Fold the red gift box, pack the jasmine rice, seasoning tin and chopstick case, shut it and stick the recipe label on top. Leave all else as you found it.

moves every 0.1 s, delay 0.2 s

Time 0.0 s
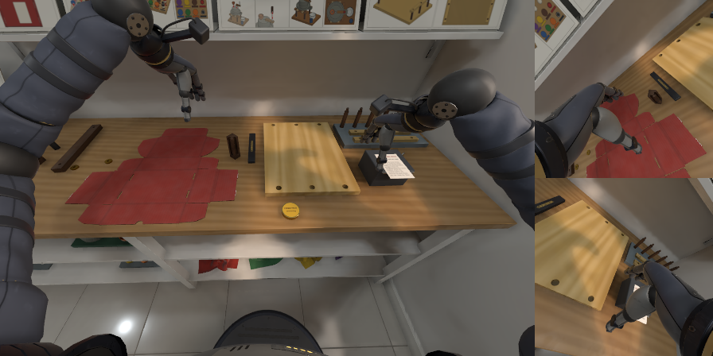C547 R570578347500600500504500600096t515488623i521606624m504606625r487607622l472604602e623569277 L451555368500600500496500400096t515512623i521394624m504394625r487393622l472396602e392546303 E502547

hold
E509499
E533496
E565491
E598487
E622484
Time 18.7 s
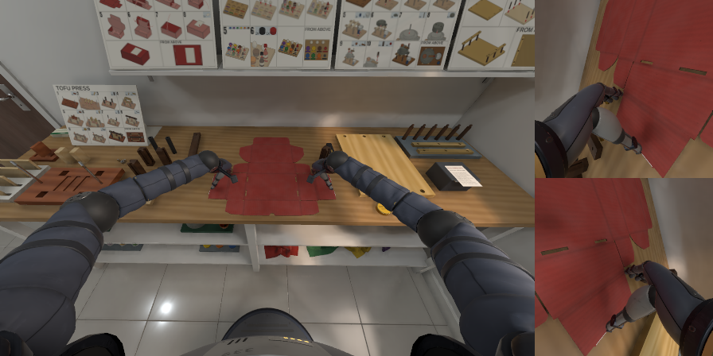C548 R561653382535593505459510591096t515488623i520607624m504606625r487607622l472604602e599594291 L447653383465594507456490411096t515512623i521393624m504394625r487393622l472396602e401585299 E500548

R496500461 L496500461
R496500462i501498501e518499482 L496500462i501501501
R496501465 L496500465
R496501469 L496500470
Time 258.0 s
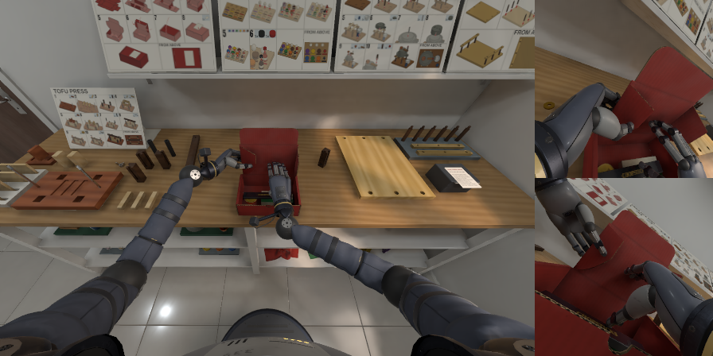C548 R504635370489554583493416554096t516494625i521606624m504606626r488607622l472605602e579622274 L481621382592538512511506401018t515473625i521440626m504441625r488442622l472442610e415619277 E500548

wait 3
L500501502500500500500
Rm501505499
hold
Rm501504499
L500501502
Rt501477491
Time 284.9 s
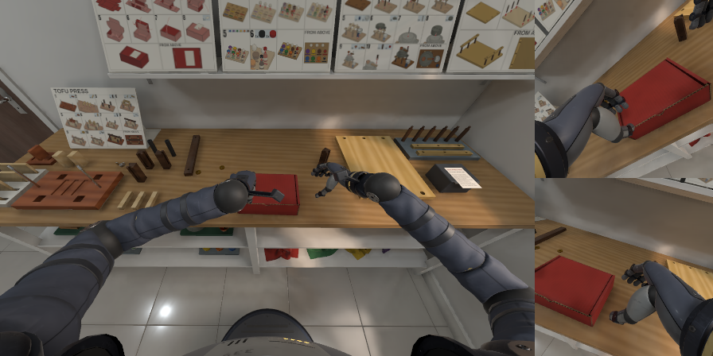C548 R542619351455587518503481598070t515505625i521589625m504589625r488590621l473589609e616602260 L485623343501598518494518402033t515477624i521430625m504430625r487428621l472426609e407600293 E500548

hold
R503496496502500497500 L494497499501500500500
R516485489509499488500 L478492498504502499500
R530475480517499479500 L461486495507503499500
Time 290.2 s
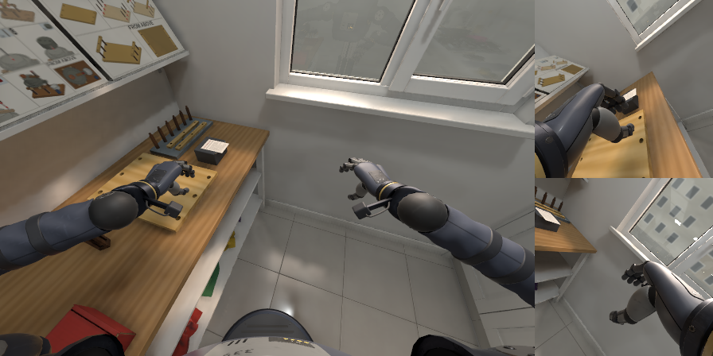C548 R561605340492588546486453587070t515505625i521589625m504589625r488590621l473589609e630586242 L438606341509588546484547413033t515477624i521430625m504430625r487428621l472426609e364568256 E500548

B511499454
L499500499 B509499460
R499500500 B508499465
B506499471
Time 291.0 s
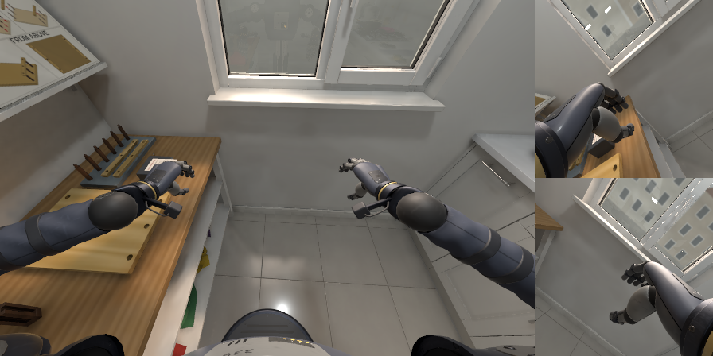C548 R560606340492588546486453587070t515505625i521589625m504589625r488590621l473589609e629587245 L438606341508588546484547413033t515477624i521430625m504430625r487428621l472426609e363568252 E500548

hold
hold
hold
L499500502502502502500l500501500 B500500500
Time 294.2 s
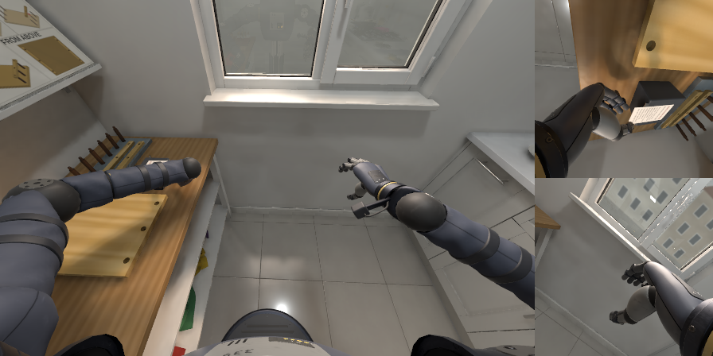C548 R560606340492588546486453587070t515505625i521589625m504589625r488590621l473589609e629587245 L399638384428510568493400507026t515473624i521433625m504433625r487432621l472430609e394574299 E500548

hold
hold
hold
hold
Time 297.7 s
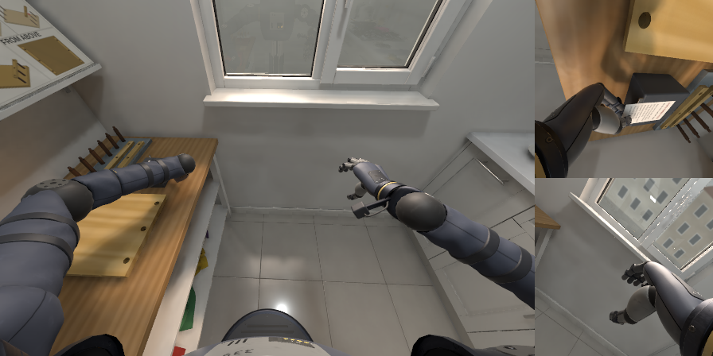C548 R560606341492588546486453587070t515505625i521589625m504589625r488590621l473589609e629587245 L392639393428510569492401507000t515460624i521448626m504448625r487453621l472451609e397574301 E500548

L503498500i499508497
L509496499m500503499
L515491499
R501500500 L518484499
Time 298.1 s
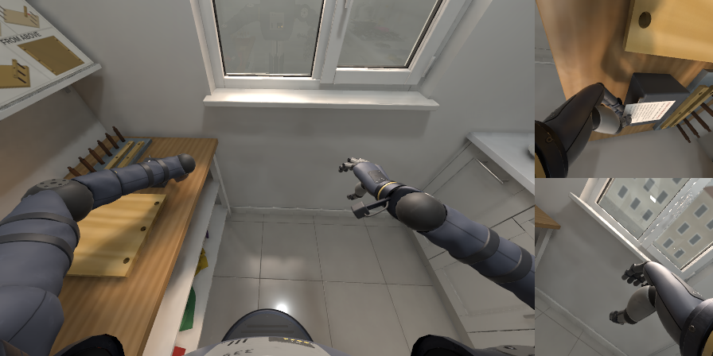C548 R560606341492588546486453587070t515505625i521589625m504589625r488590621l473589609e629587245 L392639393428510568493401507000t516460624i521450626m505449625r487453621l472451609e398574301 E500548

L516477500i500505498
L514472500e499484504
L512465500
L510458500
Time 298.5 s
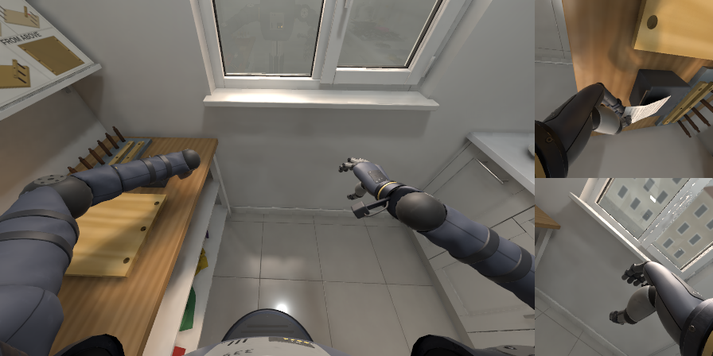C548 R560606341492588546486453587070t515505625i521589625m504589625r488590621l473589609e629587245 L399631393428510569492401507000t515461624i521451625m504449625r487453621l472451609e397570303 E500548

L510454498499501500500
L513452496499503500500
L520461487498509499500
L529476474496518499500
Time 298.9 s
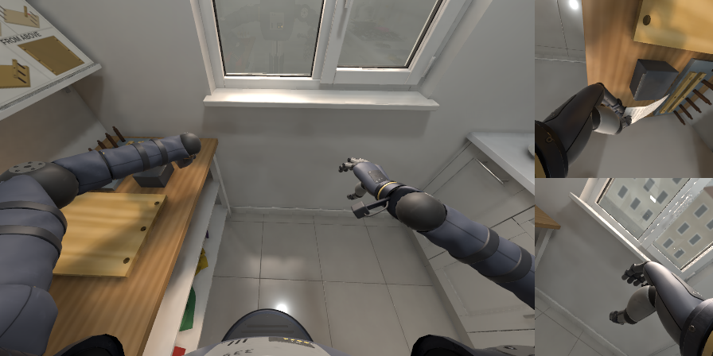C548 R560606341492588546486453587070t515505625i521589625m504589625r488590621l473589609e629587245 L405613392429511570492401508000t515461624i521451625m504449626r487453621l472451609e394561302 E500548

L535489464494525499500
L538495460493528499500
L539498460492529498500e477489478
L539499460492530498500e480490479
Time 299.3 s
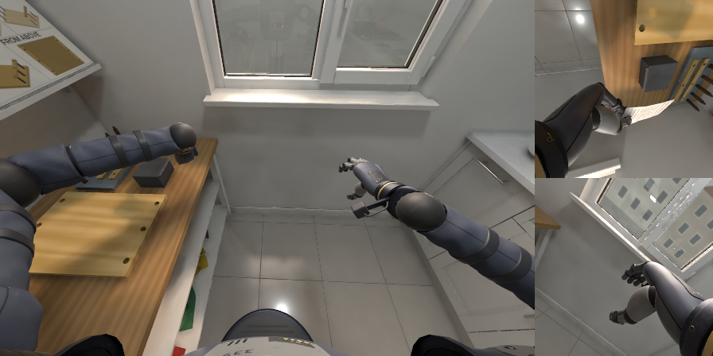C548 R560606341492588546486453587070t515505625i521589625m504589625r488590621l473589609e629587245 L418604381452517586494402517000t515461624i521451625m504449626r487453621l472451609e384556294 E500548

L539499461492530498500t502487496i499503499m500504498
L539499462492530498500
L539498463492530498500
L539499463492530498500
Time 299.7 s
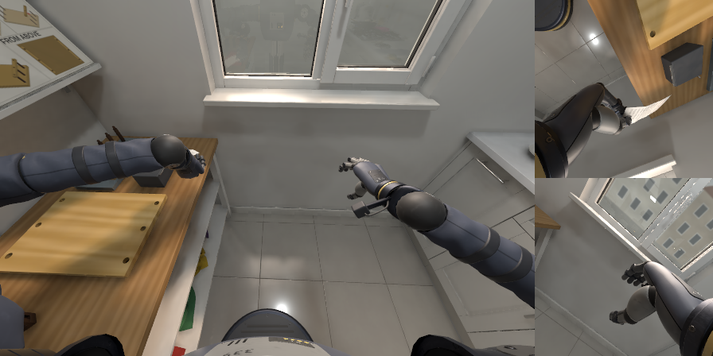C548 R560605341492588546486453587070t515505625i521589625m504589625r488590621l473589609e629587245 L437603364494529596502404529000t515461624i521451625m504449625r487453621l472451609e377552286 E500548

L530499471494523498500
L515500486497511499500i500506498
hold
hold
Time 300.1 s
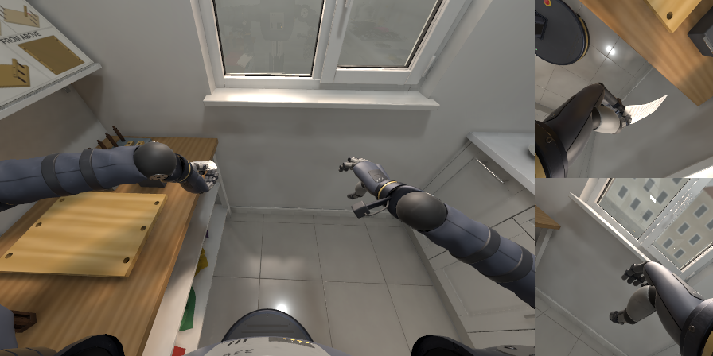C548 R560605341492588547486453587070t515505625i521589625m504589625r488590621l473589609e629587246 L452602350529537588512407535000t515460624i521450626m504449625r487453621l472451609e374551283 E500548

hold
hold
hold
B499500504
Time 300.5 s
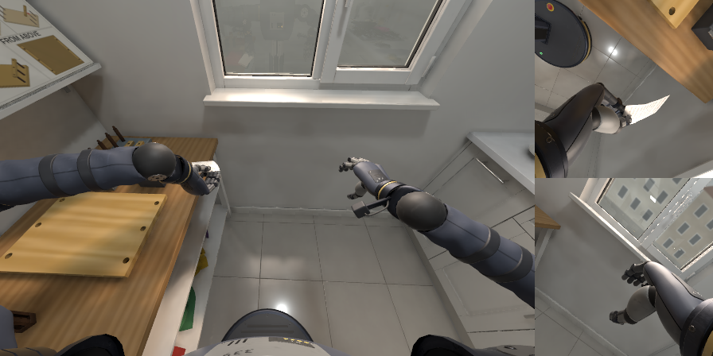C548 R560605341492588546486453587070t515505625i521589625m504589625r488590621l473589609e629587245 L452602350529538588512407536000t516460624i522450626m504449625r487453621l472451609e375551283 E500548

B498500510
B496500517
B494500524
B493500531
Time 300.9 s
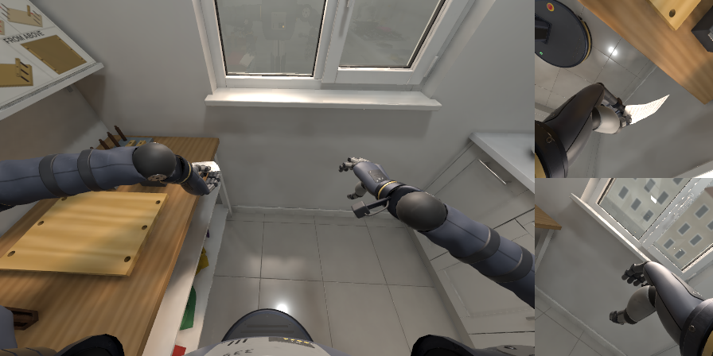C548 R560605341492588546486453587070t515505625i521589625m504589625r488590621l473589609e629587246 L452602350529538588512407536000t516460624i522450626m504449625r487453621l472451609e374551281 E500548

R499499499 B491500538
L499500499 B490500544
R499500500 B488499550
B487499556
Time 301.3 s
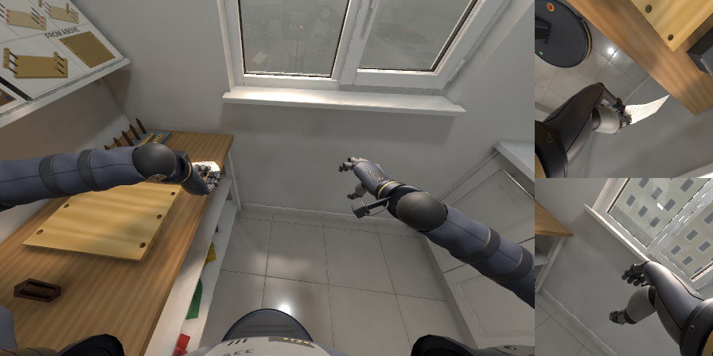C548 R560605341492588546486453587070t515505625i521589625m504589625r488590621l473589609e629587247 L452602350529538588512407536000t516460624i522450626m504449625r487453621l472451609e373551280 E500548

B486499560
B485499565
R500500500 L500499500 B483499569
B482499573
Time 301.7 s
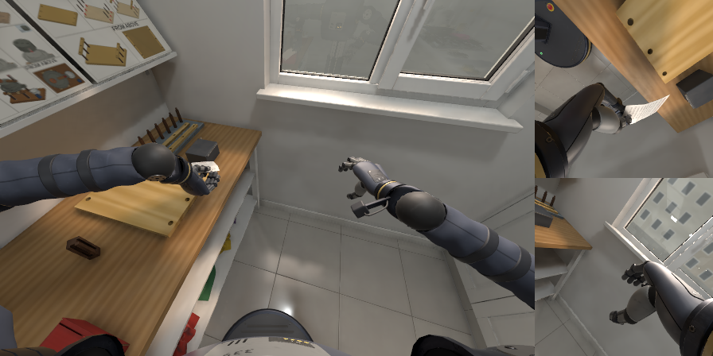C548 R560605341492588546486453587070t515505625i521589625m504589625r488590621l473589609e628587248 L452602350529538588512407536000t516460624i522450626m504449625r487453621l472451609e373551278 E500548

L499499499 B482499577
B481499580
R499500500 B481498582
B480498583
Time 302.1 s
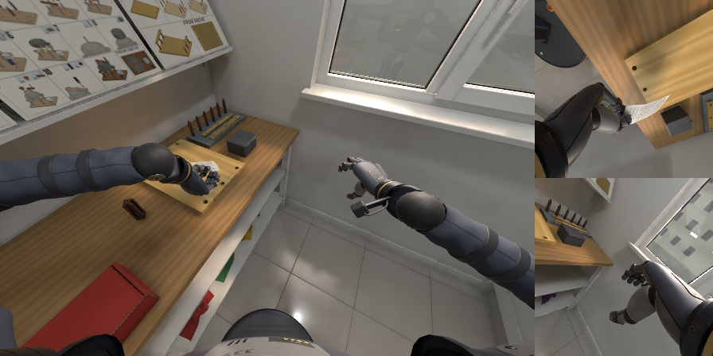C548 R560605341492588546486453587070t515505625i521589625m504589625r488590621l473589609e628587249 L452602350529537588512407536000t516460624i522450626m504449625r487453621l472451609e372551277 E500548

B480498584
B480498583
B480498584
B480498583
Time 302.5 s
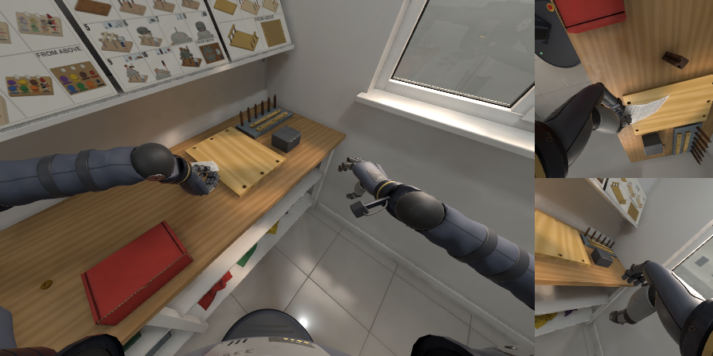C548 R560605341492588546486453587070t515505625i521589625m504589625r488590621l473589609e628587249 L452602350529537588512407536000t516460624i522450626m504449625r487453621l472451609e372551277 E500548

B481498581
B482498579
B482498576
B482498573
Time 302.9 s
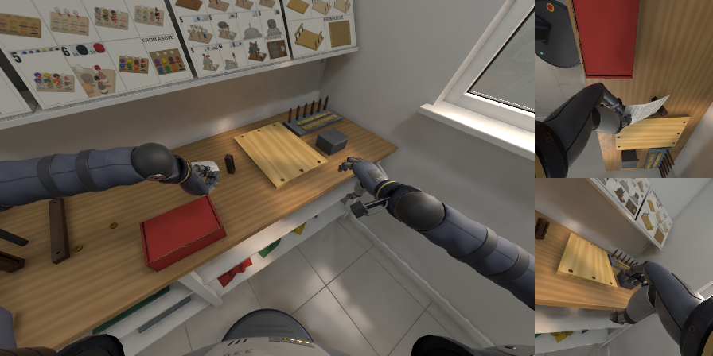C548 R560605341492588546486453587070t515505625i521589625m504589625r488590621l473589609e628587249 L452602350529537588512407536000t516460624i522450626m504449625r487453621l472451609e373551277 E500548

B483498569
R501499499 B485499566
L501500500 B486499561
B487499557
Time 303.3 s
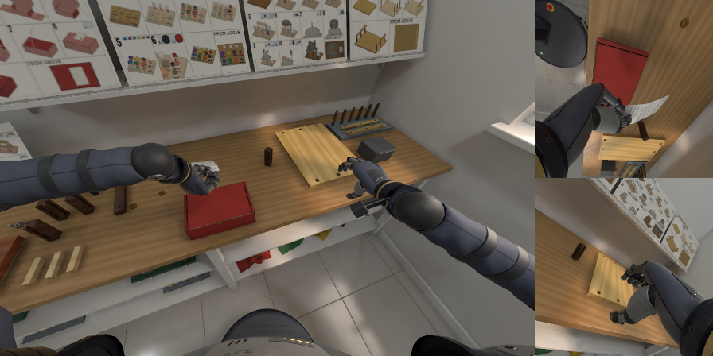C548 R560605341492588546486453587070t515505625i521589625m504589625r488590621l473589609e628587248 L452602350529537588512407536000t516460624i522450626m504449625r487453621l472451609e373551279 E500548

B488499551
B490499545
R501500500 B491499539
L501500501 B493499533
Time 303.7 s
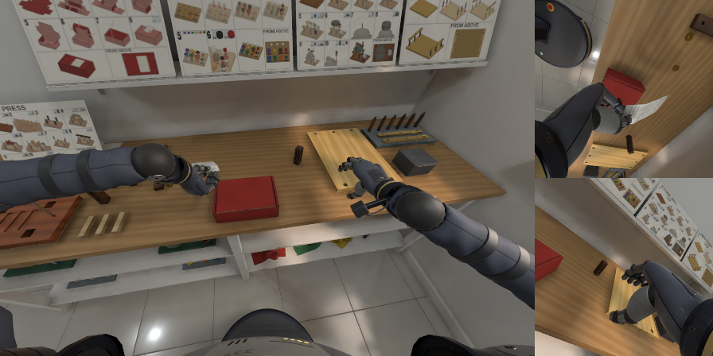C548 R560605341492588546486453587070t515505625i521589625m504589625r488590621l473589609e629587247 L452602350529537588512407536000t516460624i522450626m504449625r487453621l472451609e373551280 E500548

B494499526
R501500500 B496499519
L501500500 B497499512
R501500499
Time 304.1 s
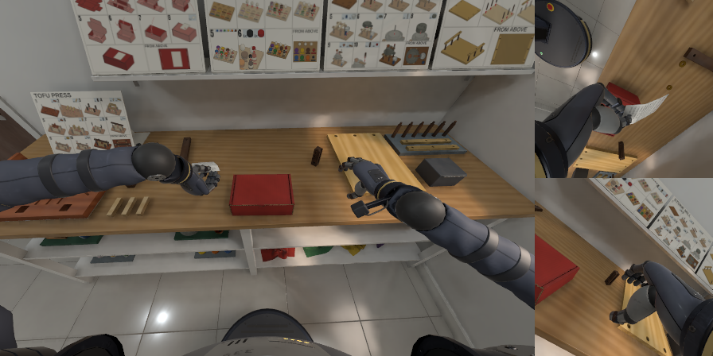C548 R560605341492588546486453587070t515505625i521589625m504589625r488590621l473589609e629587246 L452602350529537588512407536000t516460624i522450626m504449625r487453621l472451609e374551282 E500548

hold
hold
hold
L500500500
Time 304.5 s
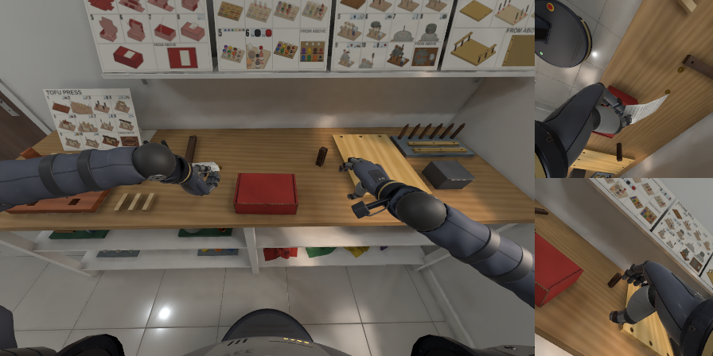C548 R560605341492588546486453587070t515505625i521589625m504589625r488590621l473589609e629587245 L452602350529537588512407536000t516460624i522450626m504449625r487453621l472451609e375551283 E500548

hold
hold
hold
R490502512493488495500t500502500i500496500m500496500r500495500l500497500e493507519 L522505500499505497500 B500500500
R478504524486475490500t500510500i500495500m500495500r500494500l500497500e482516542 L544510500498510493500
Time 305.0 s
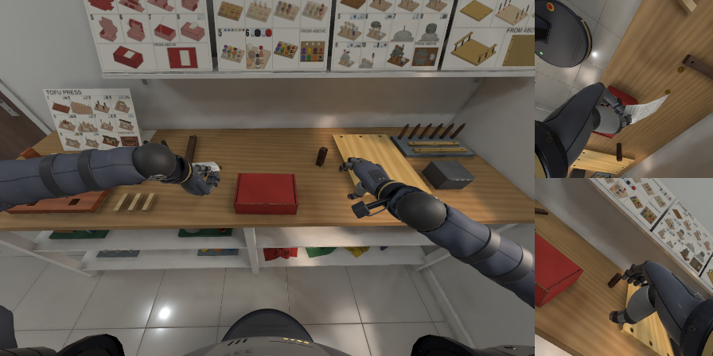C548 R560605341492588546486453587070t515505625i521589625m504589625r488590621l473589609e629587245 L452602350529537588512407536000t516460624i522450626m504449625r487453621l472451609e375551283 E500548

R470504533483468488500i500495500m500495500r500495500l500498500e472517560 L554513502497512491500
R466504536482466488500t500502500i500495500m500495500r500495500l499502499e466507570 L556514503496513491500
R462503536482465488500t500502500i500495500m500495500r500495500l499503498e459497576 L557514501497513491500
R460504535483465487500t501507499m500498500l499499498 L556514500497513490500
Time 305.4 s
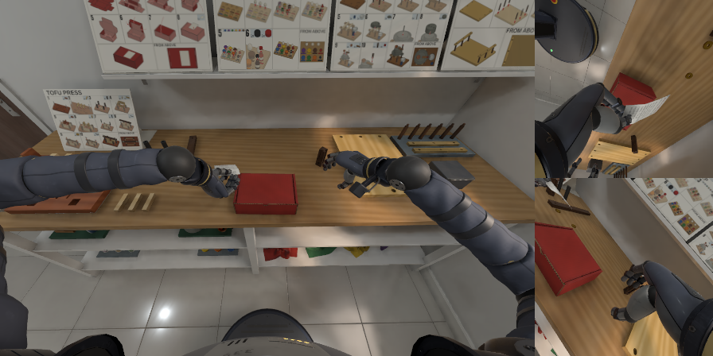C548 R549608352494598521444479580055t515513625i521583625m504583625r488583621l474582611e618592269 L474608350547537580507408538000t516460624i522450626m504449625r487453621l472451609e383555293 E500548

R459505533484467488500t500500499m500499500l499502499 L552514500497512491500
R460507531485470489500t500507499i500495500m500496500l499499498 L546515501498511492500
R463512524489477491500t500498500i500499500m500499500 L534521502498508494500t503488496m500505498
R467517514494487495500i500501500 L518529505499504497500
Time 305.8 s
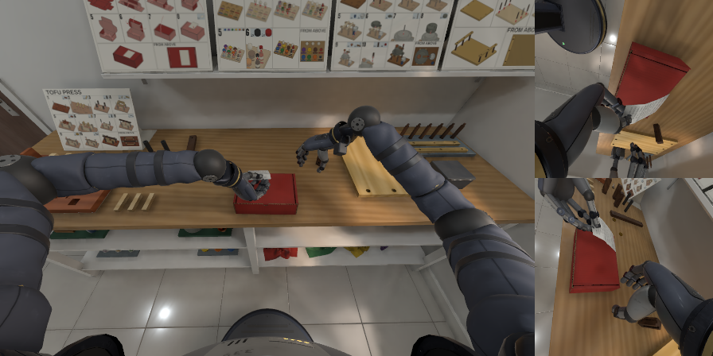C548 R533610366508600495411509545048t515516624i521578625m504580625r488580621l473583610e595585299 L498613350565533569502409541000t516460624i522450626m504449625r487453621l472451609e396561303 E500548

R471522506498495498500m500501500 L506531505500502499500
R474523501 L501526503
R474524500 L500521502
R474524500 L499519501
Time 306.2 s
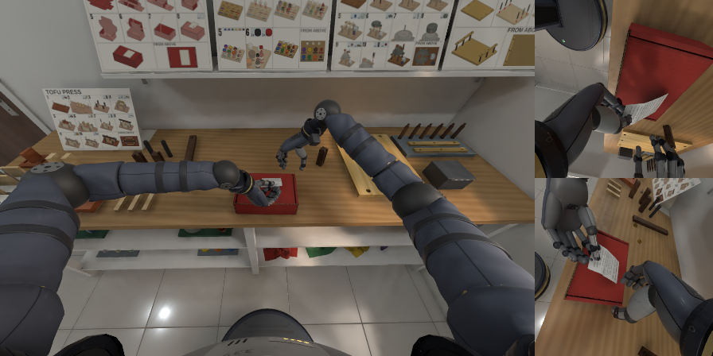C548 R520619370514599490407516533050t515515624i521579625m504579625r488580621l472582609e580585306 L503625352568531566501409542000t516460624i522450626m503449626r487453621l472451609e401568305 E500548

R480524500 L499513501
R490522500 L499506501
R498519499
R501514499
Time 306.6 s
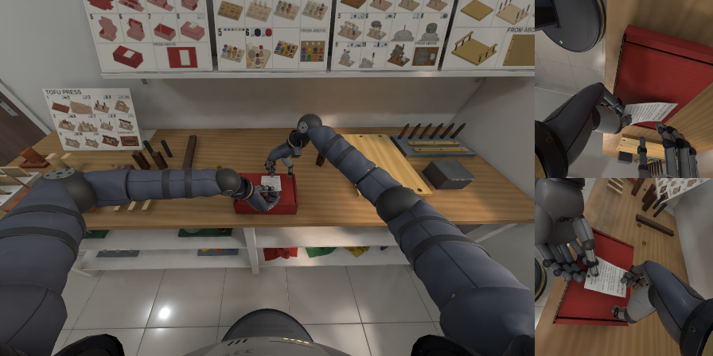C548 R511629370514599490407516533050t515514624i521579625m504579625r488580621l472582609e574589306 L503631352568531566501409542000t516460624i522450626m503449625r487453621l472451609e402571304 E500548

R501511500
R500510500
R500508500
L500500499t501487495m501504497
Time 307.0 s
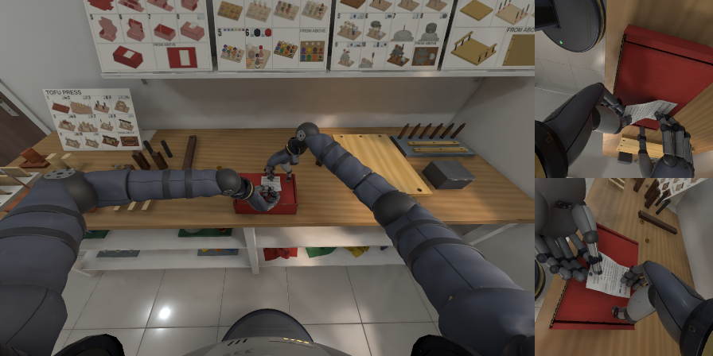C548 R511634370513599491407515533049t515514624i521578625m504578625r488580621l472582609e573591305 L503631352568531566501409542000t516460624i522450626m503449626r487453621l472451609e401571305 E500548

Rm500503501
Ri500502500
Ri500503500m499504501
Rm499504502
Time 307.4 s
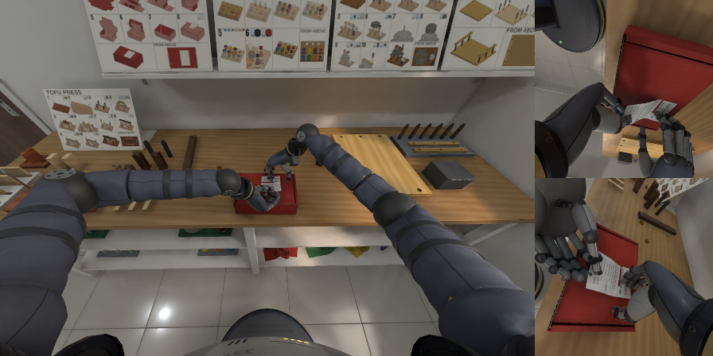C548 R511634370512599492407514533048t515514624i521578625m504577624r488580621l472582609e574591305 L503631352568531566501409542000t516460624i522449626m504449625r487453621l472451609e401571305 E500548

Rm499505502
Ri500504501 Lt500494498i499503499m500502499
Rm500506502 Lt500501500i500499500m500501500
Lt500502500m500498500r500498500l500498500
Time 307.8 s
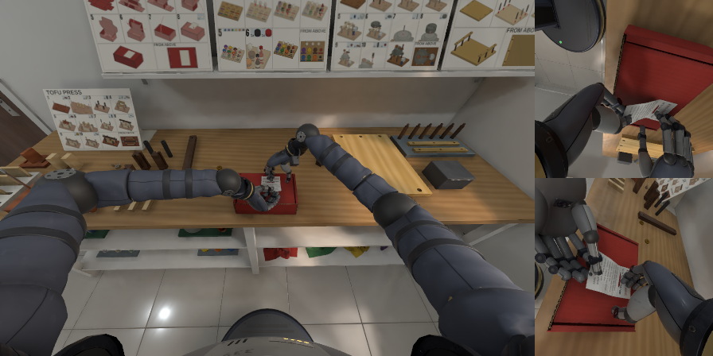C548 R511634370512599492407514533048t515514624i521578625m504577624r488580621l472582609e574591305 L503631352568531566501409542000t516460624i522449626m504449625r487453621l472451609e401571305 E500548

Rm500507502 Lt500502500i500497501m500497500r500497500l500497500
Ri500504500 Lt500503500i501492502m500495500r500495500l499496500
Lt500507500i501487500m500492500r500492500l500489500
Lt499514500i500480499m500486500r500484500l499482500
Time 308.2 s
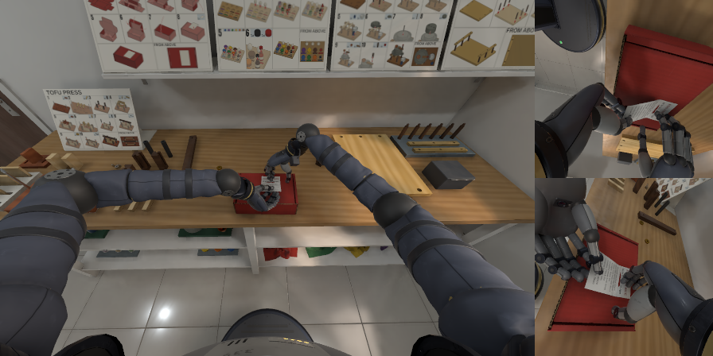C548 R511634370512599492407514533049t515514624i521578625m504578625r488580621l472582609e574591305 L503631352568531566501409542003t516463624i522447627m504446625r487450621l472448609e401571305 E500548

Ri500504500m500507502 Lt499510500i499480497m500487500l500484500
Rm499508502 Li498486496m500489500r500490500
Rm499508503 Li499498499m500490500r500493500l501496500
Ll501498500
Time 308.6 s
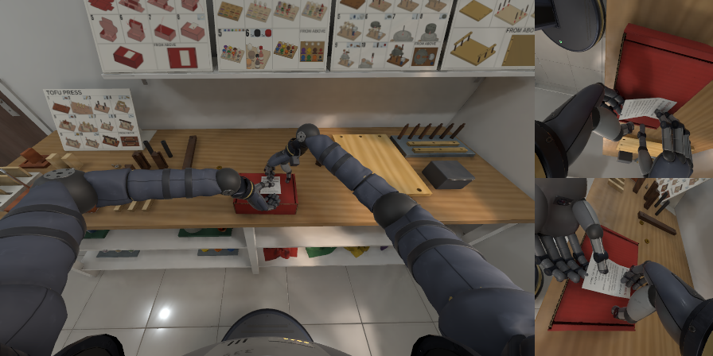C548 R511634370512599492407514533050t515514624i521580625m504578625r488580621l472582609e574591306 L503630353569531566501409541030t515475624i521428624m504433625r487434621l471430609e401571305 E500548

Ri500502501 Li500501502m500494501
L498506499500500500500i500502501m500493501
Ri500500501 Li500503501m500492502
Rm500509502 L499505500
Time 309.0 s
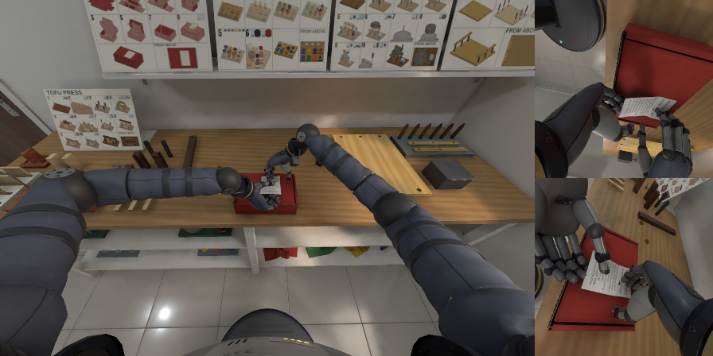C548 R511634370512599492407514533051t515514624i521582626m504578625r488580621l472582609e574591306 L503630353569531566501409541030t515476624i521429625m504433624r487430621l472429609e401571305 E500548

Ri500499500 L499504500m500491502
Ri500499499 L499503500
Rm500510502 Lm500491501
Ri500498499 L498502501
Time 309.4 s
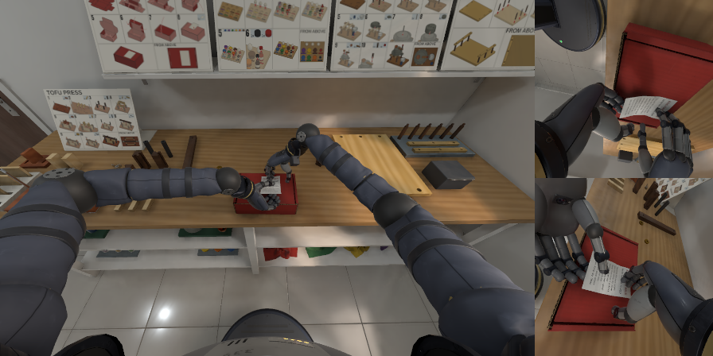C548 R511634370512599492407514533050t515514624i521581626m504578625r488580621l472582609e574591306 L503630353569531566501409542030t515476624i521431626m504431625r487430621l472429609e401571305 E500548

Ri500499500 L498502501
L498502501
L499501501
Rm499510502 Lm500497501
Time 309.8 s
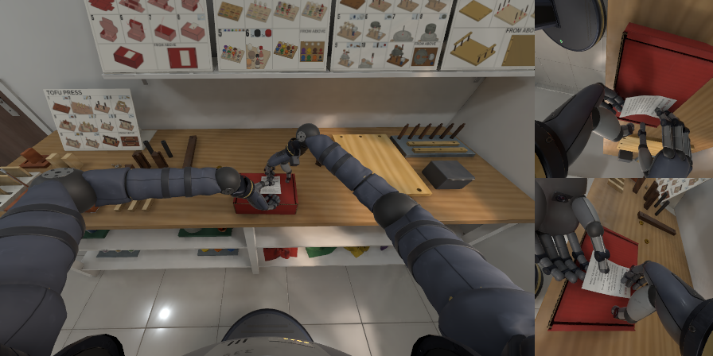C548 R511634370512599492407514533050t515514624i521579625m504579625r488580621l472582609e574591306 L503629353569531566501409541032t515476624i521431626m504428625r487430621l472429609e401570305 E500548

Rm499511502 L499502501
Lm500500501
Lm500501500
hold
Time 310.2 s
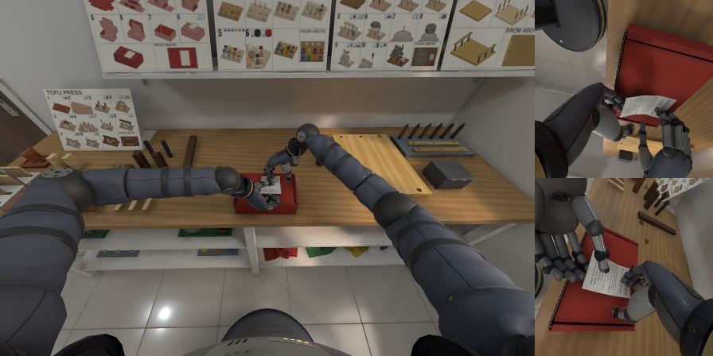C548 R511634370512599492407514533050t515514624i521579625m504579625r488580621l472582609e574591306 L503629352569531566501409541032t515476624i521431626m504427626r487430621l472429609e401570305 E500548

Lm500501500
Lm500501500
Rm500511502 L500500499
L500500494m500502499
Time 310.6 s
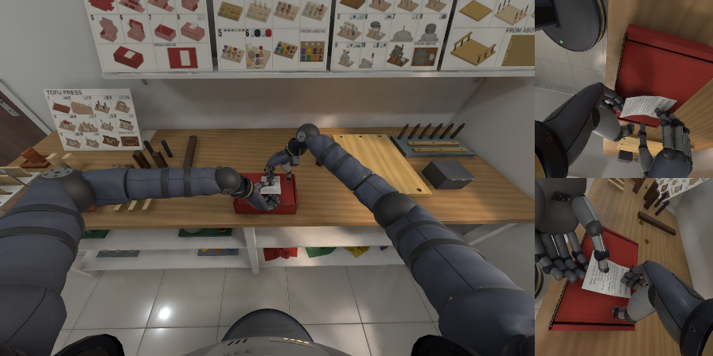C548 R511634370512599492407514533050t515514624i521579625m504579625r488580621l472582609e574591306 L503629352569531566501409541031t515476624i521431626m504428626r487430621l472429609e401570305 E500548

L500500490
L499500489
Rm499512502 L499499489
L500499489
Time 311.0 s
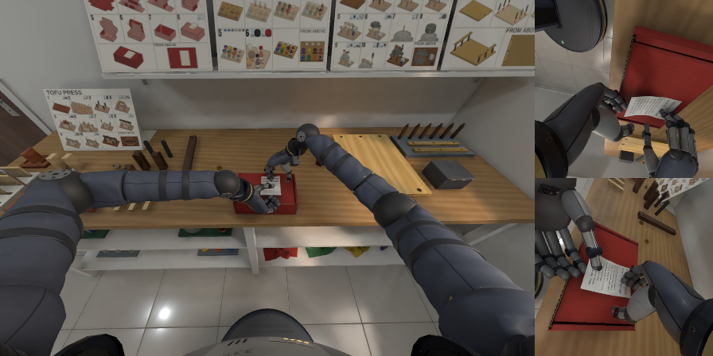C548 R511634370512599492407514533050t515514624i521579625m504579625r488580621l472582609e574591306 L502629348568531566501409541031t515476624i521431626m504430625r487430621l472429609e400571304 E500548

L499497485
L498492478
L490488474
Rm500512503 L474485478
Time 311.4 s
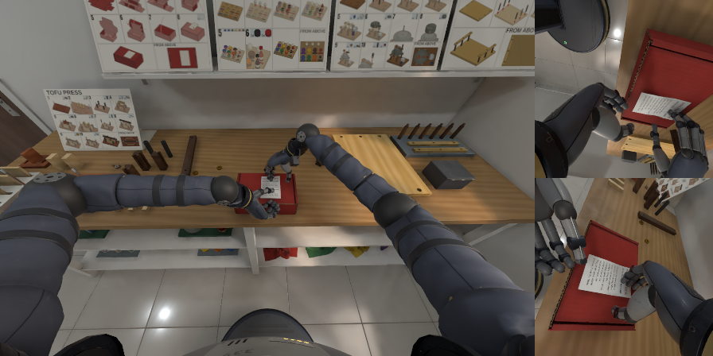C548 R511634370512599492407514533050t515514624i521579625m504579625r488580621l472582609e574591305 L502627341568531566501409541031t515476624i521431626m504430625r487430621l472429609e397571302 E500548

R500503500 L460484485
R500498500 L452485490
R499493501m500510502 L449486492
R500490501 L448485493
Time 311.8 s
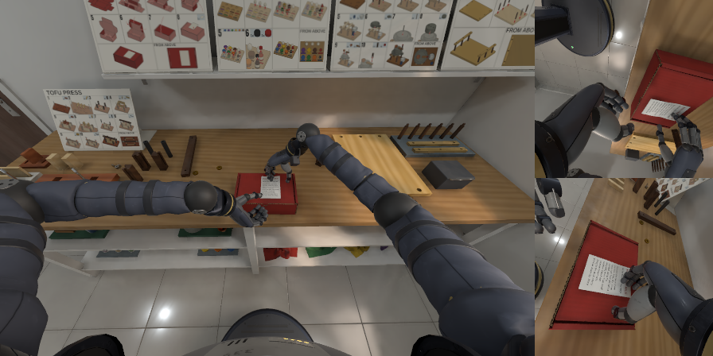C548 R511633370513599492407515533052t515514624i521579625m504584627r488580621l472582609e574591305 L487620333568531566501409541031t515476624i521431626m504430625r487430621l472429609e382565291 E500548

R500490490m500497499 L448484493
R500495472m500491498 L449484492
R500503468m500491498 L462488493
R501509483m500494499 L482494497
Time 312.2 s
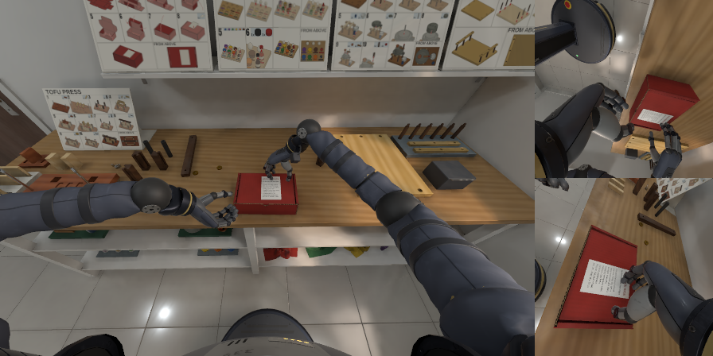C548 R511630364513599491407516533053t515514624i521579625m504585626r488580621l472582609e578592303 L464613329569531566501409542031t515476624i521431626m504430625r487430621l472429609e367557269 E500548

R501512497
R500514502
R500511501
hold
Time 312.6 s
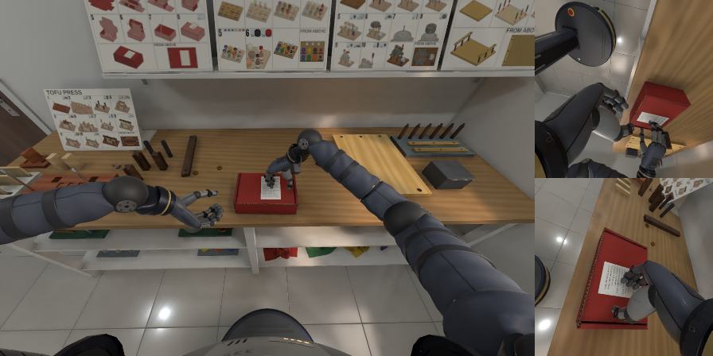C548 R511634360513599491407515533050t515514624i521579625m504578625r488580621l472582609e579595301 L460612328569531566501409542031t515476624i521431626m504430625r487430621l472429609e365556264 E500548

R502502499
R501497500m500503501
R501491500
R500487500
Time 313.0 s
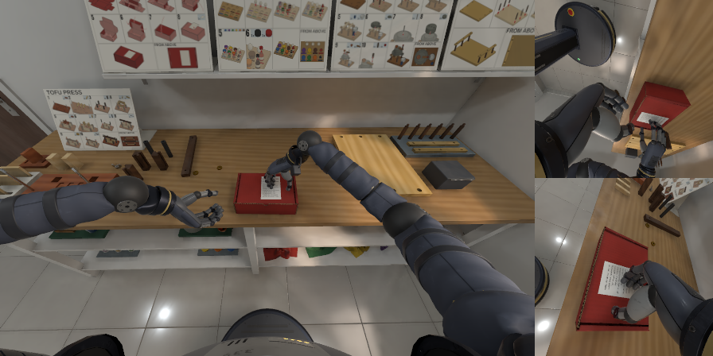C548 R511634360513599491407515533050t515514624i521579625m504579625r488580621l472582609e580595301 L460612328569531566501409541031t515476624i521431626m504430625r487430621l472429609e365556264 E500548

R500488490m500499500e507495500
R499495472 L500500499
R500503470
R500510483
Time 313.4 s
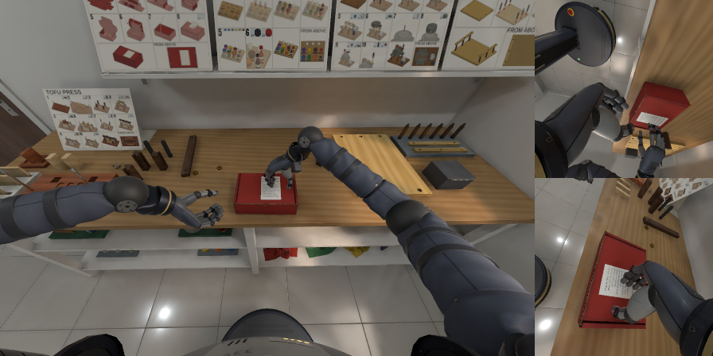C548 R511630355513599491407516533050t515514624i521579625m504580625r488580621l472582609e583594300 L460612328569531566501409541031t515476624i521431626m504430625r487430621l472429609e365556264 E500548

R500512496
R500513500
R500510500
R500505500
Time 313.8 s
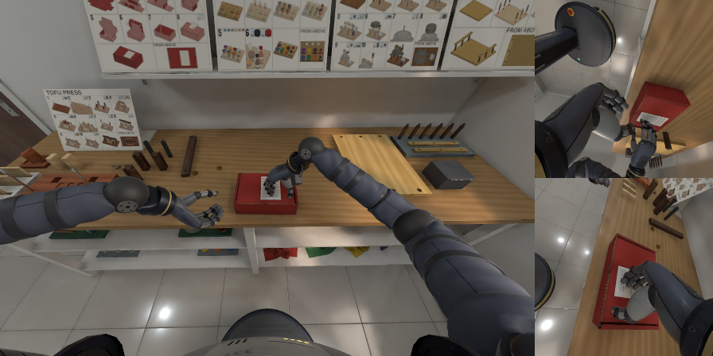C548 R511634351513599491407516533050t515514624i521579625m504579625r488580621l472582609e585597297 L460612328569531566501409542031t515476624i521431626m504430625r487430621l472429609e365556264 E500548

R501497500m500502501
R501484500
R510473498
R525469493
